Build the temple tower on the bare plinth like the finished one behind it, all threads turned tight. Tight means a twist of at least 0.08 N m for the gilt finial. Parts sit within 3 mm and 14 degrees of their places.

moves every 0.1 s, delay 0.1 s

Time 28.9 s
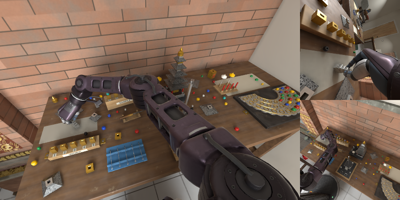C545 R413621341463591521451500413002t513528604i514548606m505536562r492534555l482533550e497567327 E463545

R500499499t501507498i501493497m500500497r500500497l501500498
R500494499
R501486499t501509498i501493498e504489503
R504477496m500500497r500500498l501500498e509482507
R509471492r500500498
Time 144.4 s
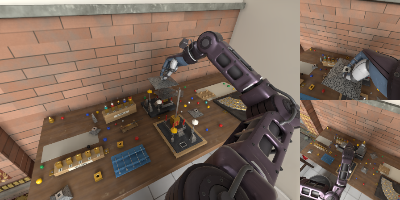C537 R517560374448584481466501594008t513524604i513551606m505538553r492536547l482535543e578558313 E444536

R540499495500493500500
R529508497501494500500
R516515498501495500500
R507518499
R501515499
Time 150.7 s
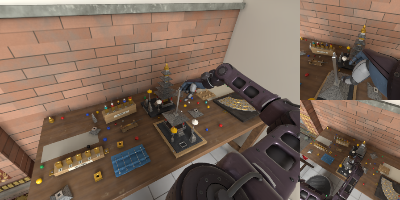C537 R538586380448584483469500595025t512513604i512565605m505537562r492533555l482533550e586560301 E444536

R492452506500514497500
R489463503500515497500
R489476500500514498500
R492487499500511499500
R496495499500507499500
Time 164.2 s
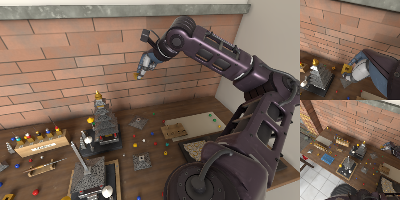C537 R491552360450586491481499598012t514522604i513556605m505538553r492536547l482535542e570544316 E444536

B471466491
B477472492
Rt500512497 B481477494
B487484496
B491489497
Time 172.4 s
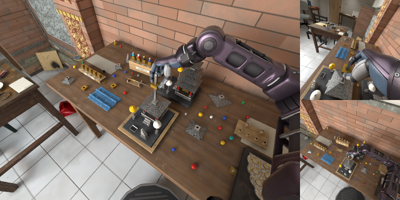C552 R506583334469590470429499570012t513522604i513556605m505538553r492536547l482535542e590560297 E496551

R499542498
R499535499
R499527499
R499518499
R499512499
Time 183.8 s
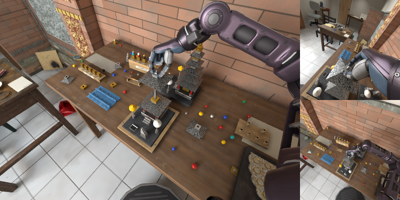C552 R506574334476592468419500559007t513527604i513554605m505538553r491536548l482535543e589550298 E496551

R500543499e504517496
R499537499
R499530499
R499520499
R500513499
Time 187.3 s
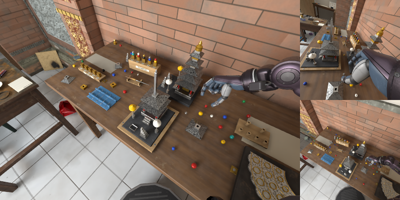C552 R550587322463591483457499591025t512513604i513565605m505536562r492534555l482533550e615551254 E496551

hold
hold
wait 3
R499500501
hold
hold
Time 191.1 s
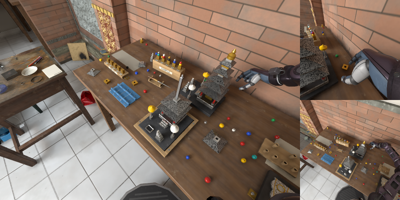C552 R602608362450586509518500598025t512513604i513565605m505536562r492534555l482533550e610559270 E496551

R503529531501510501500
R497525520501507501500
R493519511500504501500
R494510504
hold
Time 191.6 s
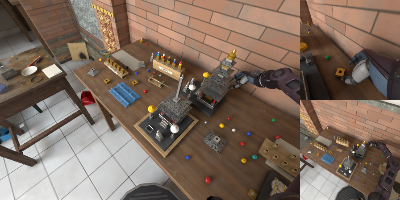C552 R602619371449585514527501596025t512513604i513565605m505536562r492534555l482533550e604565279 E496551

hold
hold
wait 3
R498498498
hold
hold
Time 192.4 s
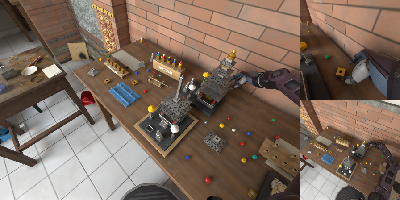C552 R602619371449585514528500596025t512513604i513565605m505536562r492534555l482533550e603565280 E496551

hold
R496504500
R493510501
R489515502
R488516503
R490513502
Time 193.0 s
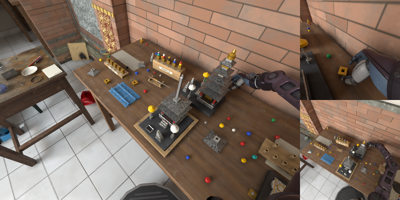C552 R600623372449585514527500596025t512513604i513565605m505536562r492534555l482533550e602567281 E496551

R492509501
R496504500
hold
hold
hold
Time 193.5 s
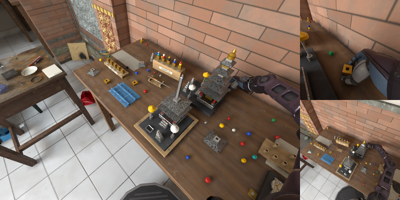C552 R597627373449585514528500596025t512513604i513565605m505536562r492534555l482533550e601569282 E496551

Rt500505500i500495500
R499499499
Rt500505500
Rt500504500i500496500
Rt500504500i500496500
Rt500504500i500496500
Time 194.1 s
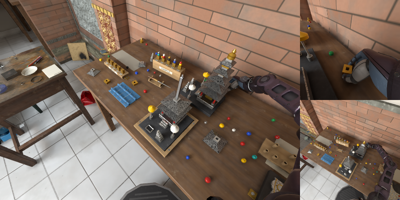C552 R597627373449585514528500596017t513519605i513559605m505536562r492534555l482533550e601569282 E496551

Rt500504500i500496500
Rt500501500i500499500
Rt500505499i500495499m500500499r500500499
Rt501510497i501491497m500500497r500500497l500500498
Rt501512497i502489497l501500498
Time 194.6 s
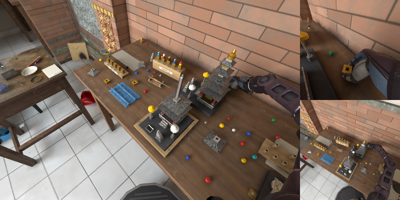C552 R597627373449585514528500596013t513521605i513557605m506536562r492534555l482533550e601569282 E496551

Rm500500497
R499495499t500512497i501488497m500500497r500500498l501501498
R499488499r500500498
R497478500501499500500t501512497m500500497r500500498l500500498
R494468502500496500500
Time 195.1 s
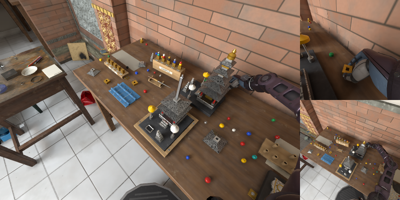C552 R597623373449585514527500596012t512522604i512556605m506536557r492534551l483534546e602567281 E496551

R488458504500493500500m500500497r500500498l500500498
R483451507500492500500e500479506
R478446508500492501500e499476508
R474446508499492501500i502489497m500501499r500501498l500501498
R472448506499491500500
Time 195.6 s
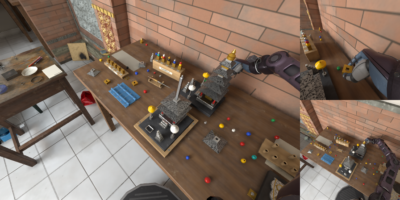C552 R588600376447584507515501599012t513522604i512556605m506537554r492534549l482534544e602557284 E496551

R469449504500491500500
R464452500500491500500
R460455495500491501500m500501499r499501499
R458460490500490500500
R455465484501489500500
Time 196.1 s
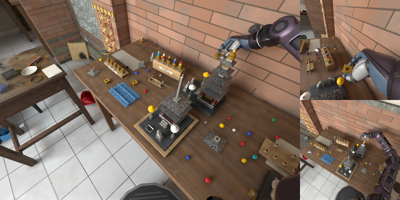C552 R573579376446584500501501600013t513522604i513556605m506538553r492535547l482535543e601550286 E496551

R453470479501489500500e502487497
R452474475500489500500
R454477472500489500500
R455478468500488500500
R458479464500487500500
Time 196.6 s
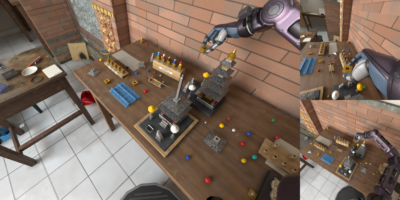C552 R550566365448585491482500598013t513522604i513556605m506538552r491535547l482535543e601545285 E496551

R460479460500487501500
R464481457500487501500
R468483454500488500500e506493490
R472487453500488500500e507493488
R476492453499488501500
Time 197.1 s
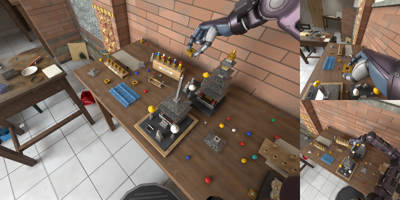C552 R533556344452585481462500593013t513522604i513556605m506538552r491535547l482535543e603542282 E496551

R481500459499489501500
R487508470499490500500
R491514483500492500500
R496517493
R498515498
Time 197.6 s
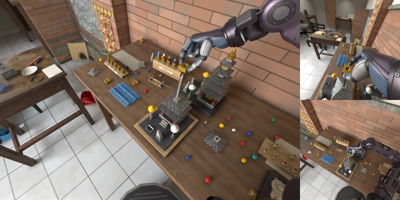C552 R526559329455585473448500585013t513522604i513556605m506538552r491535547l482535543e606542278 E496551

hold
hold
hold
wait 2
R499500500500498500500
R499501500500497500500
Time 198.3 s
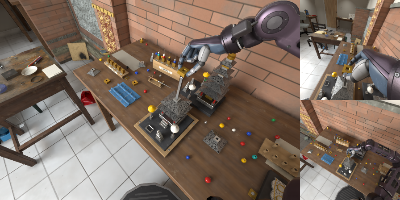C552 R526562329455585472447500585013t513522604i513556605m506538552r491535547l482535543e606543278 E496551

R498502501500496500500
R498501501500496500500
hold
R499501499
R499506499
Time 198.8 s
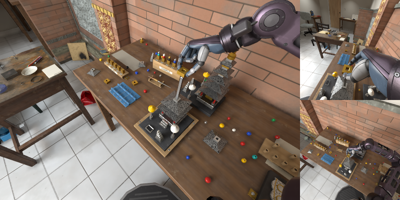C552 R525562329456585470443500582013t513522604i513556605m506538552r491535547l482535543e605544279 E496551

R499511499
R499515499
R499518499
R499526499
R499534500
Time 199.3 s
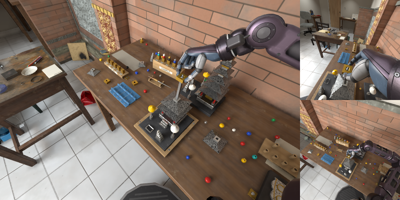C552 R525571329456585470443500582013t513522604i513556605m506538552r491535547l482535543e606547278 E496551

R499540499
R500541499
R500536499e501509498
R499527500t500512497r500501500e500504500
R499518500e500502500
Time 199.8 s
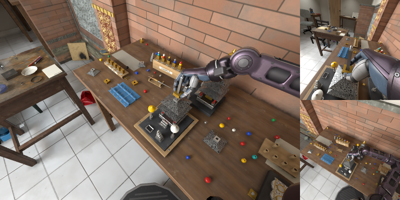C552 R526588329456585470442500582013t513522604i513556605m506538552r491535547l482535543e607552277 E496551

R499512499e500505499
Re500504499
hold
hold
hold
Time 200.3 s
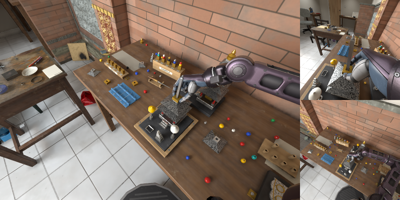C552 R526592329456585470443500582013t512522604i513556605m506538552r491536547l482535543e607554277 E496551

R499500500
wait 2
Rt500506499i501494499
Rt499500500i500499500
Rt500498500i500502500
Rt500496500i500504500
Rt500492500i500508500m500499502r500500501l500500501
Rm500499506r500497503l501498502
Rm500498506r500499504l500499504
Rm500499506r500499503l500499503
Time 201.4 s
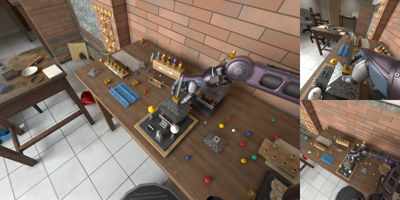C552 R526593329456585470443500582025t512514605i513565605m506537556r492534549l482533544e607554277 E496551

Rm500500505r500501504
Rt501500500r500499504l500500501
R501497501r500499504l501500501
R504491503l501500501
R508483506500499499500t500505500i500495500l501500503
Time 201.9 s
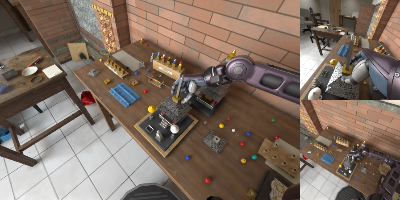C552 R526591329456585470443500582026t513513605i513565605m506537562r492533555l482533548e607553277 E496551

R512476509501497498500
R517470514504495495500t500505500i500495500
R522465520506494493500t500505500i500496500
R527462524507493492500t500501500i500498500
R529461525508492492500t500506499i500494499m500500499r500500499l500500499
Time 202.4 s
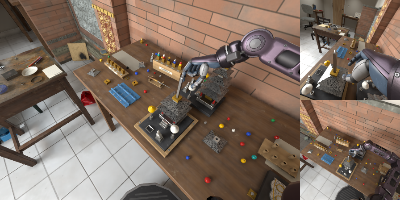C552 R535578336464589472437499578016t513519605i513559605m506537562r492533555l482533550e606550278 E496551

R529462524509492493500t500502500i500498500m499500500r500501500l500499500e493484509
R528464522509493494500t500506499i500494499m500500499r500500499l500500499
R524470517508494495500t500499500i500501500m500500501r500500501l500500501
R516480511505494496500
R507490506502496497500
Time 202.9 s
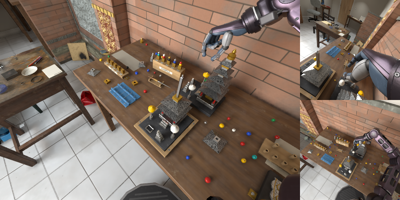C552 R549561347477595481428496569011t513523604i513555605m505537562r492534555l482533550e602543283 E496551

R502495502e498494501
hold
R499499499500500499500
R499500499
hold
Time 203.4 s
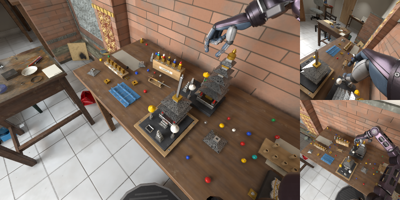C552 R551559349480596481426497567013t513521604i513557605m505537562r492534556l482533550e601540285 E496551

hold
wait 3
B502501500
B507506500
B514512500
B523519500
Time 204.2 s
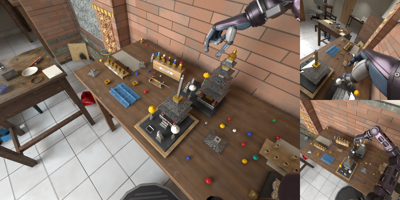C551 R550559349479596481426497567013t513521604i513557605m505537562r492534556l482533550e600540286 E496551

B531526500
B537531499
B543536499
B547540499
B551543500
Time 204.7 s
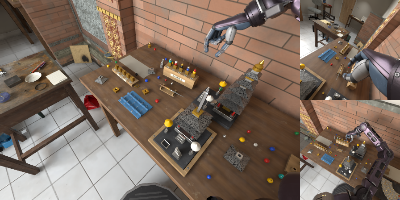C551 R550559349480596481426497567013t513521604i513557605m505537562r492534556l482533550e603540283 E496551

B553544500
B555546499
B555546499
B554545499
B551543500
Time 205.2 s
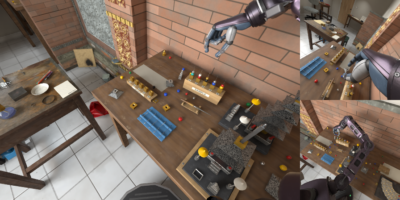C552 R551559349480596481426498567013t513521604i513557605m505537562r492534556l482533550e604540282 E496551

B548541499
B544537500
B538531500
B532526500
B524520499
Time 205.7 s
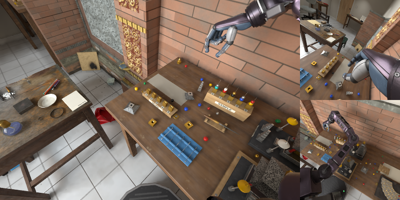C552 R551559348480596481426498567013t513521604i513557605m505537562r492534556l482533550e603540282 E496551

B517514499
B509507500
hold
hold
hold
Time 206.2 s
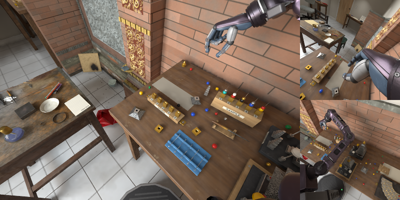C552 R551559348480596481426497567013t513521604i513557605m505537562r492534556l482533550e602540284 E496551

hold
hold
hold
hold
hold
E492500
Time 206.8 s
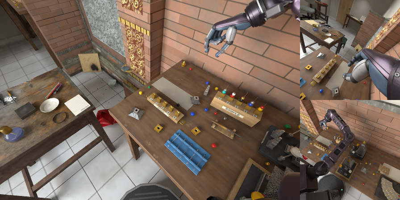C552 R551559349480596481426497567013t513521604i513557605m505537562r492534556l482533550e601540285 E496551

E471499
E440498
E406497
E377496
E355495
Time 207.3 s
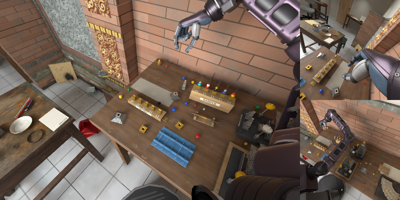C551 R511560358487596476408497540013t513521604i513557605m505537562r492534556l482533550e579540314 E477551

E346494
E348494
E361494
E385496
E419497
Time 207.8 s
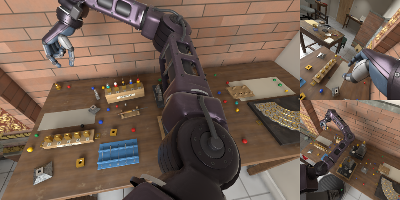C549 R421560331507596473406497466013t513521604i513557605m505537562r492534556l482533550e501541345 E434549

hold
hold
hold
hold
hold
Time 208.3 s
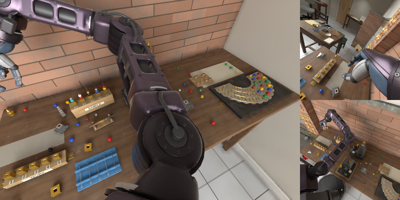C549 R406560317511596475412497452013t513521604i513557605m505537562r492534556l482533550e483541344 E425549

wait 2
R499504501501500502500
R498511504502499503500
R495523511504497504500
R493533517506495503500
R491540523507494503500
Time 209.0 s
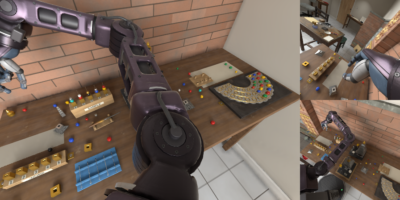C549 R404567321508597478414496449013t513521604i513557605m505537562r492534556l482533550e483543344 E425549

R490544525507494503500
R490546526507494503500
R491546526507494503500
R491546526507494503500e490515496
R492546525507495504500e490515496
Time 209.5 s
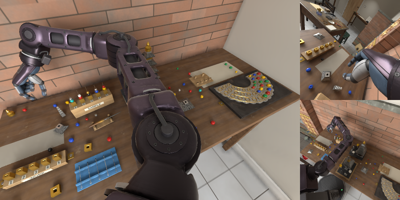C549 R399589334505599490420498440013t513521604i513557605m505537562r492534556l482533550e480551343 E425549

R493544523507495504500e490516495
R494541519507495504500e489516495
R496532512505496502500
R498521504503498501500
R500510500501499501500
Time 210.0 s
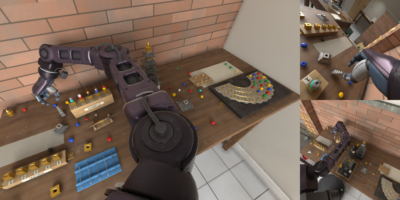C549 R396610344501600500425500434013t513521604i513557605m505537562r492534556l482533550e474559341 E425549

hold
hold
R501499498
hold
hold
hold
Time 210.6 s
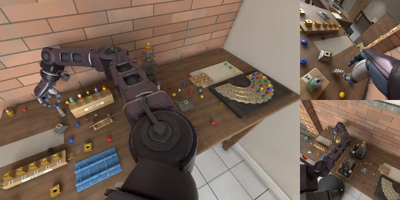C549 R396610344500600500425500434013t513521604i513557605m505537562r492534556l482533550e474560341 E425549

R501505499
R501512498
R500517498
R500518498
R501516499
R501512499
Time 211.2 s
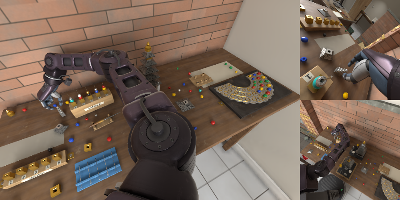C549 R396617344500600500425500434013t513521604i513557605m505537562r492534556l482533550e474563340 E425549

R501506499
hold
hold
Rt500504500i500497500
hold
Rt500504500i500497500
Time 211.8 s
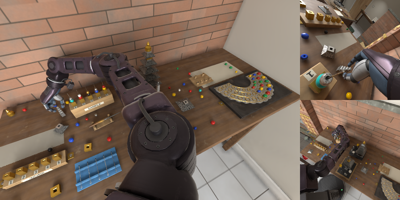C549 R396620344500600500425500434010t513524604i513555605m505537562r492534556l482533550e473564340 E425549

Rt500504500i500497500
Ri500497500
Rt500503500i500497500
Rt500503500i500496500
Rt499503500
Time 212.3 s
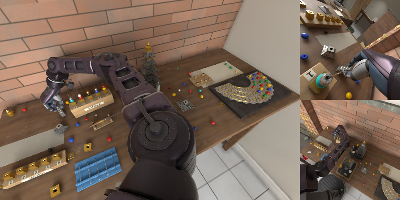C549 R396620344500600500425500434004t513528604i513551605m505537562r492534556l482533550e473564340 E425549

Rt499504500i500496500
Rt499500500i500499500
Rt501504498i501496498m500500499r500500499l500500499
R500500499t501507497i501493497m500500497r500500497l500500498
R500496499i501494498l501500498
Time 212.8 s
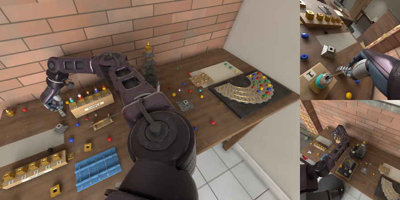C549 R396620344500600500425500434001t513529604i513549605m505537562r492534556l482533550e473564340 E425549

R500489498m500500497l501500498
R501477498500503499500i501494498m500500497r500500498l501500498
R502467498501507497500t501506499r500500498l500500498
R504456499502511496500m500500497r500500498l500500498e510475508
R506448498502513495500e513471507
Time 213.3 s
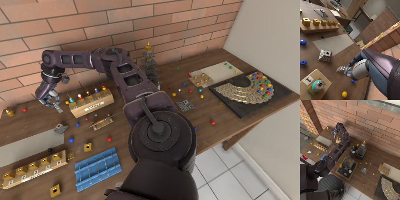C549 R397610343502600501421502438000t513530604i513548605m506537557r492534552l482533547e475561341 E425549

R511444498502515494500m500500497r500500498l500500498e516471508
R518445498502516494500e520474507
R527452499502517496500e529480509
R537457501501518499500e542485510
R547467503500518502500r500501499l500501499
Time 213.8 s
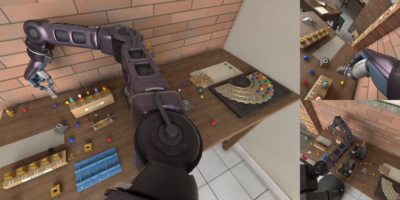C549 R405585344511599503408511462000t513530604i513548605m506537554r492533550l482533545e484548345 E425549

R554477503500518503500
R557486504500518504500
R558493504500518505500
R558501505499518505500r500501499l500501500
R558506506500519505500e567513486
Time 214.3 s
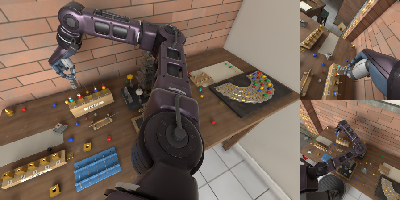C549 R434576346503600501400503495000t513530604i513548605m506537554r492534549l482534544e520550346 E425549

R555510506500519504500
R552511506500519503500
R547513505499520501500
R542512506499520499500
R536511505500520498500
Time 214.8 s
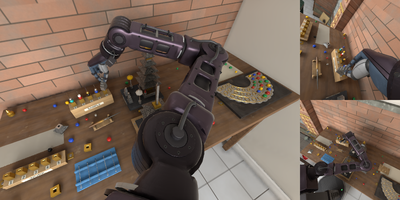C549 R457582349498600500403498526000t513530604i513548605m506537554r492535548l482535544e543555338 E425549

R529509504500519498500
R520506503500516498500e517495488
R511504502500511499500
R504502500500507500500
R500501499500503500500
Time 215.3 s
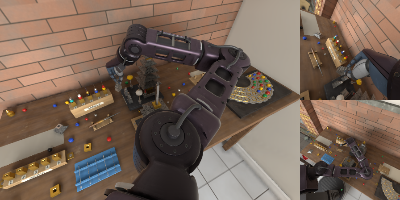C549 R469586351500600500414499551000t513530604i513548605m506537554r492535548l482535544e555555330 E425549

R499500499
hold
Rt502507498
hold
hold
